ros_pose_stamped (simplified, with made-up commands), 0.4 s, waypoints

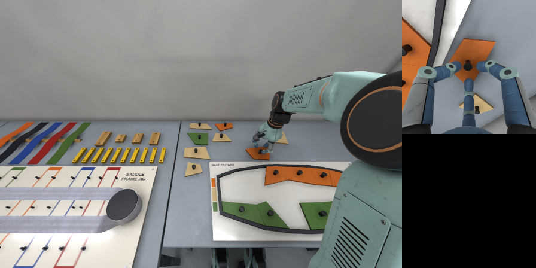R 470 -85 53, 1 0 -100, 100 0 1, 31, tips 0 -24 147, 20 12 147, -21 12 146. Base. Head 0 46. Camera 68 210 562, 70 0 -72, 0 -100 0
pose: {position: {x: 0.4705, y: -0.0852, z: 0.0532}, orientation: {x: 0.706, y: 0.709, z: 0.003, w: 0.003}}
gripper: {position: 0.0312}
thumb: {thumb_x: 0.0000, thumb_y: -0.0236, thumb_z: 0.1468}
index: {index_x: 0.0202, index_y: 0.0120, index_z: 0.1470}
middle: {middle_x: -0.0206, middle_y: 0.0117, middle_z: 0.1461}
base: {forward: 0.0000, left: 0.0000, turn_left: 0.000}
head: {pan: 0.001, tilt: 0.802}

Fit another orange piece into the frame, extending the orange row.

pose: {position: {x: 0.4698, y: -0.0869, z: 0.0443}, orientation: {x: 0.706, y: 0.708, z: 0.003, w: 0.004}}
gripper: {position: 0.0291}
thumb: {thumb_x: 0.0000, thumb_y: -0.0206, thumb_z: 0.1469}
index: {index_x: 0.0177, index_y: 0.0106, index_z: 0.1470}
middle: {middle_x: -0.0192, middle_y: 0.0107, middle_z: 0.1466}
base: {forward: 0.0000, left: -0.0002, turn_left: 0.000}
